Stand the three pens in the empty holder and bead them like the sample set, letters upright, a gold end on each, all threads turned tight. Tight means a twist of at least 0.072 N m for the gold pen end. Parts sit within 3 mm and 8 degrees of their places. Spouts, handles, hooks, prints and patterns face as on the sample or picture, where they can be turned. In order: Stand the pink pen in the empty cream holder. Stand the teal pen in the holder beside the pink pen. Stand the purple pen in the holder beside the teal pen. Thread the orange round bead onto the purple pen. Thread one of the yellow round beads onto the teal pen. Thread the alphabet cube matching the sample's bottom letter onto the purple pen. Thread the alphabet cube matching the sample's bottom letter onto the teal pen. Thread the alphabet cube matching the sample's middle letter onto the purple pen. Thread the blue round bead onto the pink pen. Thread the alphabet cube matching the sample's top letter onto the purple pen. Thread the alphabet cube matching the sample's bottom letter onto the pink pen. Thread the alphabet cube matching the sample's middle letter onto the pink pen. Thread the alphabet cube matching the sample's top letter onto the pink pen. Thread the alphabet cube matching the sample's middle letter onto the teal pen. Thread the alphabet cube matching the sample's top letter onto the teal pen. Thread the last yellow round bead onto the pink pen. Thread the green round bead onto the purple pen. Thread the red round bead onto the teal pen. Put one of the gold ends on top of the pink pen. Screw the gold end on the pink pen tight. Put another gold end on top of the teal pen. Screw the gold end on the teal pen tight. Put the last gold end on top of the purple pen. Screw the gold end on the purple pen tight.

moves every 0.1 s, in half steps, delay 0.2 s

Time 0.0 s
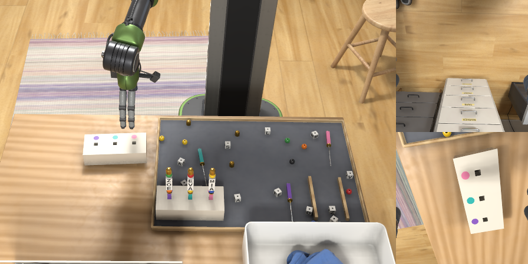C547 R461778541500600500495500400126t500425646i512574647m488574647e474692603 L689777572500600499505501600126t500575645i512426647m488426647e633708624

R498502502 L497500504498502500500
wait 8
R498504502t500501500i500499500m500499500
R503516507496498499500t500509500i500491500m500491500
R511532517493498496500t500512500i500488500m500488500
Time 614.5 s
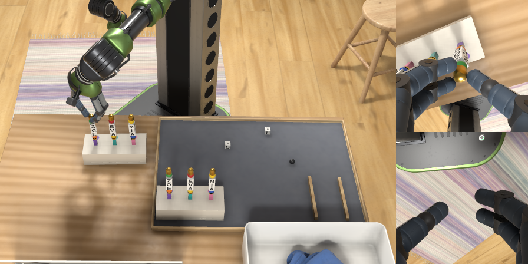C547 R428865716499600500438500421027t500477645i512522647m488522647e426729729 L434779532501600501405501533011t500514645i512486646m488486646e486713602

L502500498498378500500
L502500498498378502500
L500500500498386502500t500497500i500504500m500503500
L500502500498424502500i500505500m500504500
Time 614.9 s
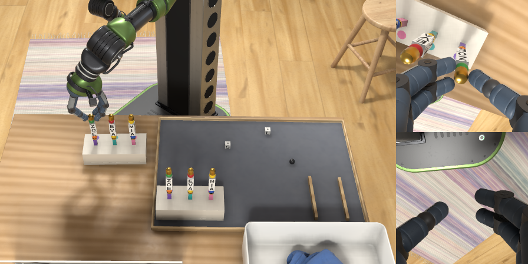C547 R428865716499600500438500421027t500477645i512522647m488522647e426729728 L434779531502600501409502458013t500516645i512485646m488485646e490720613

L498502502498474502500t500496500
L499504504500536500500t500496500i500505500m500504500
L499502504500582500500t500501500i500505500m500499500
L501502504502608500500t500501500i500501500m500501500
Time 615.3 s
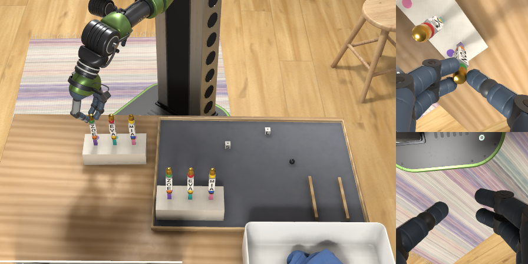C547 R428865716499600500438500421027t500477645i512522647m488522647e426729728 L433779531500600500432500426007t500513645i512489647m488488646e490721618

L499502504502618500500t500497499i500502499m500503499
L499500504502620502500t500492497i500503498m500505498
L500500502500620502500t500490496i500505497m500506498
L499500504502618502500t500492497
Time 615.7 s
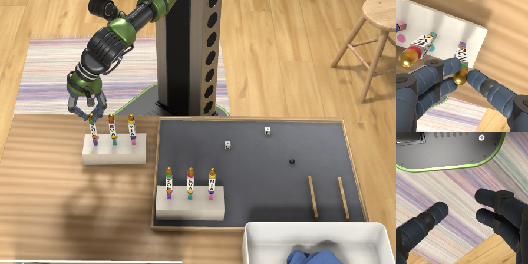C547 R428865716499600500438500421027t500477645i512522647m488522647e426729728 L433779532502600501401502483006t500513645i512491647m488489646e490719613

L501500504502618502500i500506498m500506498
L501498504502618502500
L503498505502618502500
L503500505502618500500
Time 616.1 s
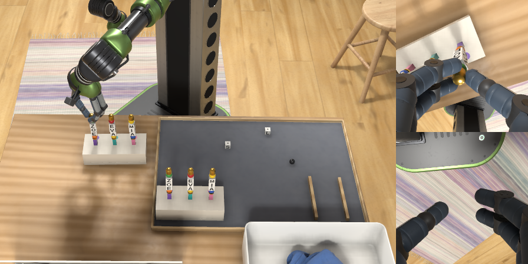C547 R428865716499600500438500421027t500477645i512522647m488522647e426729728 L433779532501600500416501554004t500511645i512491646m488489646e486712601

L504500503502612500500t500495498i500504498m500505498
L501498504502582500500t500498499i500501499m500502499
L501498504500538500500t500501500i500499500m500499500
L500498502500474500500t500502500i500498500m500498500
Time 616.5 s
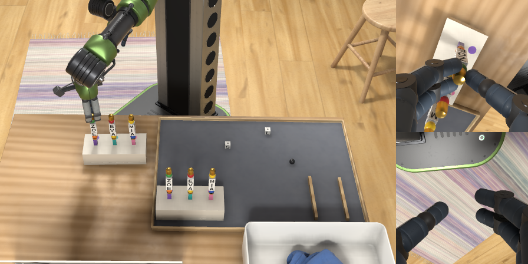C547 R428865716499600500438500421027t500477645i512522647m488522647e426729728 L434779533501600500472500596004t500511645i512491646m488489646e478701590

L500500500498422500500t500503500i500497500m500497500
L500500500498390500500
L498500502500380500500m500498500
L498500500500378500500i500497500
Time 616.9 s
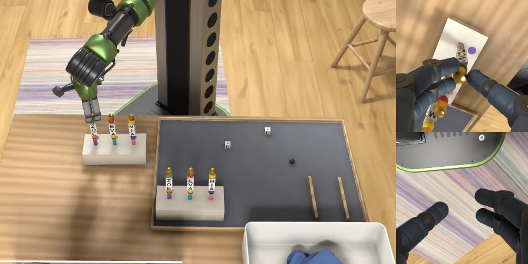C547 R428865716499600500438500421027t500477645i512522647m488522647e426729729 L434779532501600500454500589009t500514645i512489647m488487646e478701590

L498500500500378502500t500501500i500497500
L500502500498378502500
L500502500498378500500
L500502500498378500500
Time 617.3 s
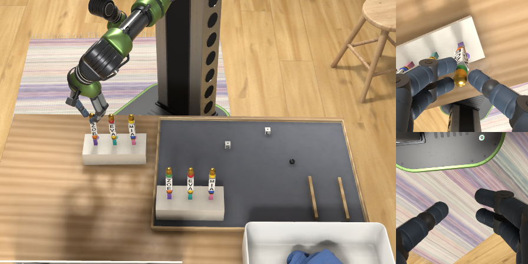C547 R428865716499600500438500421027t500477645i512522647m488522647e426729729 L433779532501600501405501533013t500515645i512486647m488485646e486712602

L500500498498378500500t500501501
L502500500498378502500
L500500498498386502500t500497500i500504500m500504500
L500502500498424502500t500495500i500505500m500505500
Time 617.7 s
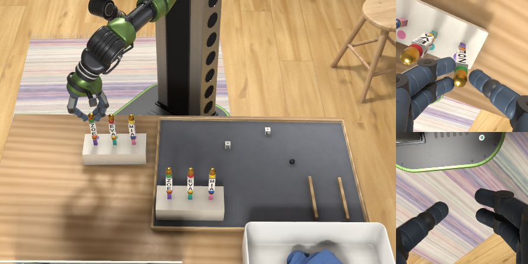C547 R428865716499600500438500421027t500477645i512522647m488522647e426729728 L434779531502600501409502458014t500516645i512485647m488485646e490719613

L498502500498474502500t500495500i500505500
L499502504500536500500t500495500i500505500m500505500
L501502504500582500500t500501500i500505500m500500499
L501502504500608500500i500505500
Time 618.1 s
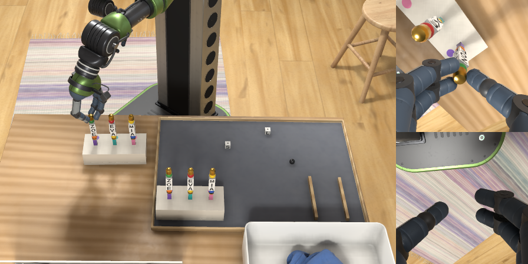C547 R428865716499600500438500421027t500477645i512522647m488522647e426729728 L433779531500600500432500426007t500513646i512489647m488488647e490721618

L499502504502618502500t500496499i500502499m500503499
L497502504502620502500t500491497i500502498m500505499
L499500504502620502500t500489496i500503498m500507499
L499500504500618502500i500506497m500508497
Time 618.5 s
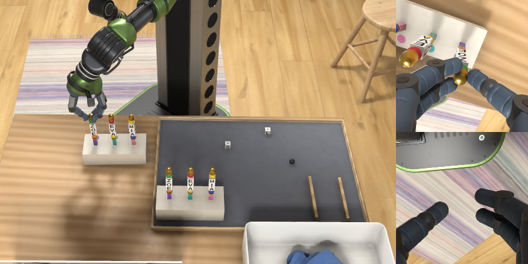C547 R428865716499600500438500421027t500477645i512522647m488522647e426729728 L434779532501600501402501483006t500513646i512492647m488489646e490719613

L501500504500618502500t500492497i500506498
L501500504502618500500t500493497i500505498m500507497
L503500505502618500500t500494498i500503499m500506498
L503500505502618500500t500493497i500504498
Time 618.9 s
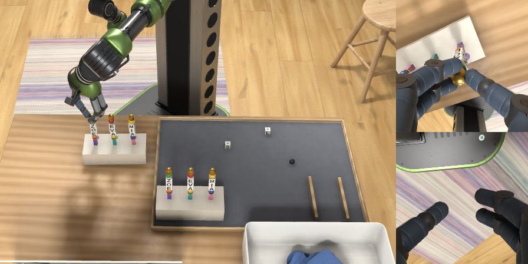C547 R428865716499600500438500421027t500477645i512522647m488522647e426729728 L433779532501600500416501554004t500511645i512492646m488489647e486712602

L503498505502612500500t500494497i500503498
L501498504502578500500
Lt500494498
hold
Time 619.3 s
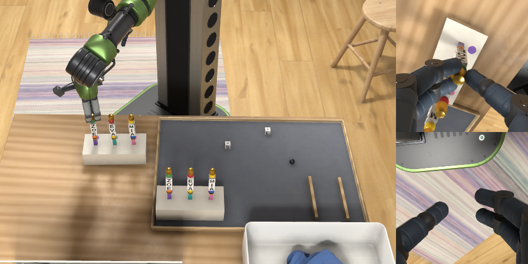C547 R428865716499600500438500421027t500477645i512522647m488522647e426729728 L434779533501600500472500596004t500511645i512491646m488489647e478701590

hold
L502500500500500500500
hold
hold
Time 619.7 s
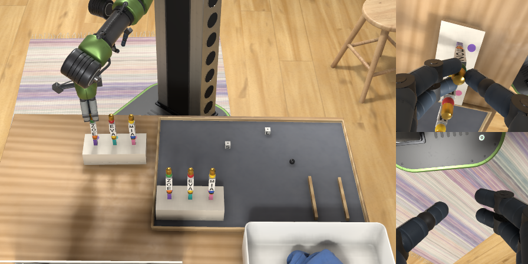C547 R428865716499600500438500421027t500477645i512522647m488522647e426729729 L434779533501600501481499598004t500511645i512491646m488489647e476698588

L500500502
Lt500496498i500503499m500504498
L502500502500504500500t500499500i500501500m500501500
L502500502500498500500t500501500i500499500m500499500
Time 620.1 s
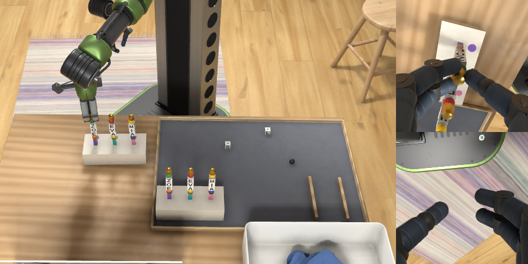C547 R428865716499600500438500421027t500477645i512522647m488522647e426729729 L434779533501600501481499598004t500511645i512491646m488489647e476697588

L500500502498460500500t500502500i500498500m500498500
L498500500498416500500t500503500i500496500m500497500
L500500500498388500500t500503500m500497500
L500500500500380502500t500503500i500497500m500497500
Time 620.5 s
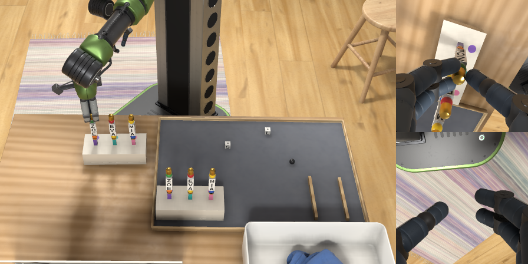C547 R428865716499600500438500421027t500477645i512522647m488522647e426729729 L434779533501600500468500595008t500513646i512490646m488487647e477698588

L500502502500378502500i500498500m500499500
L498502500500378500500i500498500
L498500500500378500500
L498500500498378500500
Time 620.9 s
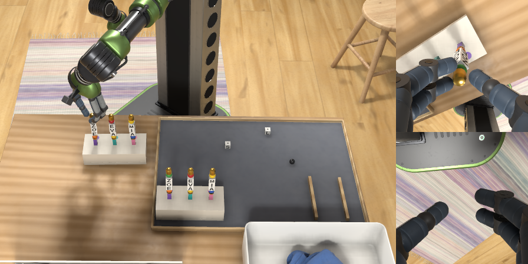C547 R428865716499600500438500421027t500477645i512522647m488522647e426729729 L434779532501600500412501548014t500516646i512486646m488484647e485710599

L502500500498378500500
L502500500498378500500
L502500500498378502500
L500502500496390501500t500494500i500505500m500506500
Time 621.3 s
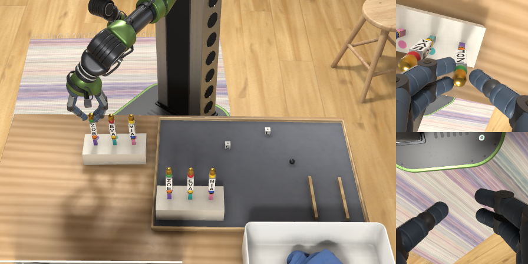C547 R428865716499600500438500421027t500477645i512522647m488522647e426729728 L434779531502600501404502473015t500516646i512485646m488484647e489718611

L500502500498430502500
L498502500498472500500m500506500
Lt500499500i500505500m500502499
Lt500497499i500501500m500503499
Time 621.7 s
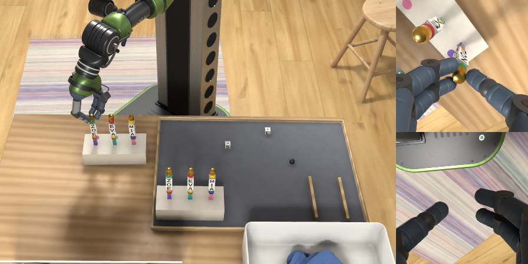C547 R428865716499600500438500421027t500477645i512522647m488522647e426729728 L434779531500600501434501425007t500512646i512488647m488488647e490721618

Lt500494498i500503499m500505498
Lt500491496i500505497m500507497
Lt500490496i500506497m500508497
Li500506497m500509497
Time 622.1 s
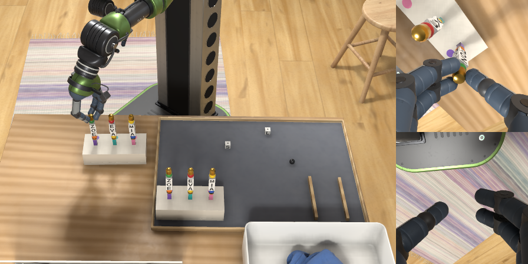C547 R428865716499600500438500421027t500477645i512522647m488522647e426729728 L433779531501600500434501425005t500511646i512490647m488489647e490721618

L502502502500514500500
L502502502500546500500
L501502504502576500500
L499502504502596502500
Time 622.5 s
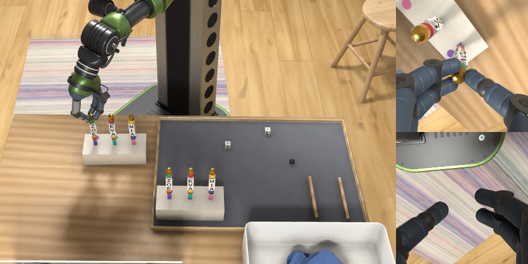C547 R428865716499600500438500421027t500477645i512522647m488522647e426729728 L433779531501600500430501428003t500510645i512490646m488489647e490721618

L499502504502600502500
L500500502500602502500
L499500504500602502500
L499502504502602502500
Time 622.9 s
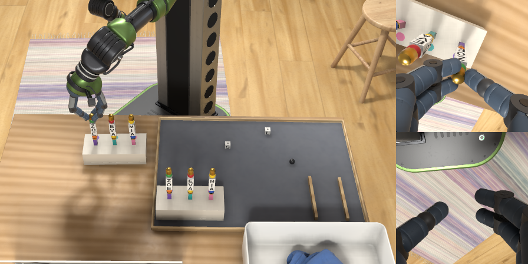C547 R428865716499600500438500421027t500477645i512522647m488522647e426729728 L433779532501600501403501478003t500510645i512491646m488489647e490719613

L501500504502602502500
L502500502502602500500
L502500502500602500500
L501500504500602500500
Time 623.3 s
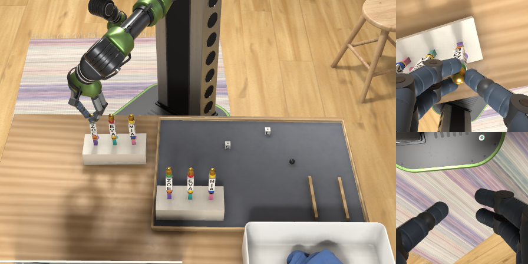C547 R428865716499600500438500421027t500477645i512522647m488522647e426729728 L433779532501600500409500541003t500510645i512491646m488489647e487714604

L503502505502600500500
L504500503502600500500
L504500503502588500500
L501500504502556500500
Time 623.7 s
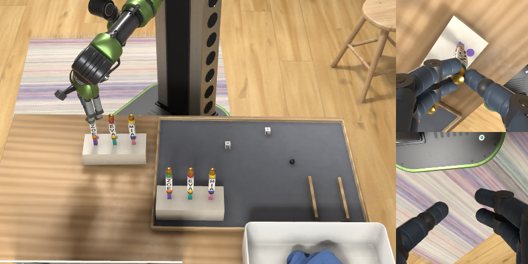C547 R428865716499600500438500421027t500477645i512522647m488522647e426729728 L434779533501600500451500587003t500510645i512491646m488489647e481705594

hold
L502500502500506500500
hold
hold
